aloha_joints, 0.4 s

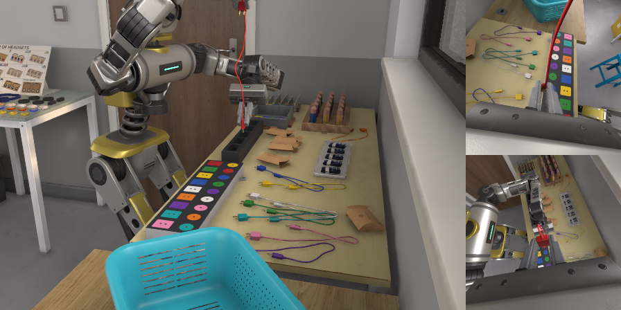R joints 123 24 -69 55 -45 109 -41, 416 -81 1287, -13 62 -78, 98 21 0, 22. L joints 70 36 -65 122 -104 64 6, 393 -26 951, 21 -68 -70, -97 -26 -4, 11. Torso joints 330. Base. Camera 1025 -1172 1320, -47 81 -34, 86 50 0
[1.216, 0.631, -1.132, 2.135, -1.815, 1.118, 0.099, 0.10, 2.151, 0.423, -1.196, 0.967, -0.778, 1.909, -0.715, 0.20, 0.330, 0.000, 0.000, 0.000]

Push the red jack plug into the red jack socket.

[1.049, 0.695, -1.201, 2.268, -1.999, 1.021, 0.168, 0.00, 2.063, 0.605, -1.199, 1.407, -0.791, 1.801, -0.597, 0.00, 0.330, 0.000, 0.000, 0.000]
